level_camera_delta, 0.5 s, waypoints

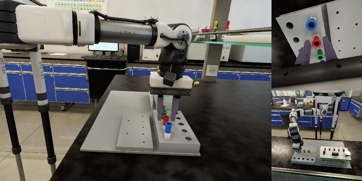R 100 216 453, -1 100 1, -100 -1 1, 29. Base. Camera 302, 1 30 95, 100 -4 0

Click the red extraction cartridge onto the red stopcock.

R500504500500500500471 B499500500
